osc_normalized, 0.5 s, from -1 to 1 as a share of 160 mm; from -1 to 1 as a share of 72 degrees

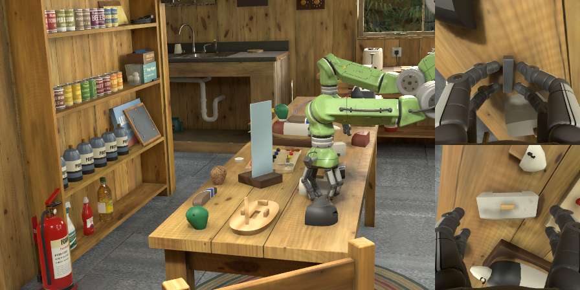R 418 -419 889, 0 0 -100, 99 14 0, 125, tips 18 -71 147, 18 70 147, -18 70 147, -18 -70 147. L 549 121 824, 0 0 -100, 74 -67 0, 23, tips 18 20 146, 18 -19 147, -18 -19 147, -18 19 147. Base. Camera 858 1731 1375, -1 -97 -23, -100 2 -4

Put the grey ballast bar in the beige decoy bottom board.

[0.000, 0.000, 0.000, 0.000, 0.000, 0.000, -0.98, 0.000, 0.000, 0.000, 0.000, 0.000, 0.000, 0.000, 0.000, 0.000, 0.000, 0.000, 0.000, 0.000, 0.000, 0.000, 0.000, 0.000, 0.000, 1.00, 0.000, -0.058, -0.018, 0.000, 0.081, -0.030, 0.000, 0.086, -0.029, 0.000, -0.083, -0.028, 0.000, 0.000, 0.000]
